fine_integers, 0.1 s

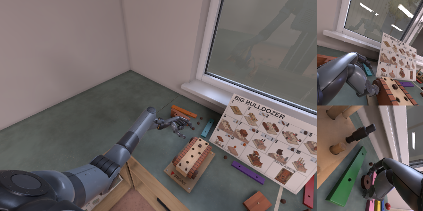R 481 -706 19, -14 -48 -87, 89 -44 10, 27, tips 16 16 124, 26 75 125, 6 44 75, -13 40 67. L 642 98 95, -11 -88 -46, -97 20 -15, 35, tips 17 -11 123, 27 -81 125, 6 -44 75, -13 -41 67. Base. Head 24 42. Camera 126 35 728, 68 30 -67, 41 -91 0
48125,-70646,1884,23440,14130,-5379,2698,1560,1572,12359,2605,7469,12503,560,4370,7517,-1312,4040,6653,64169,9824,9484,13133,-17702,9643,3472,1721,-1090,12320,2661,-8057,12495,560,-4366,7453,-1313,-4061,6691,0,0,0,4179,7320

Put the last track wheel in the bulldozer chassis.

48120,-70676,1747,23433,14123,-5349,976,1656,2037,12361,2497,6878,12504,560,4374,7549,-1316,4036,6646,64206,9782,9463,13138,-17702,9635,3509,1681,-1035,12324,2620,-8020,12495,560,-4327,7488,-1315,-4061,6702,1,-2,0,4174,7320
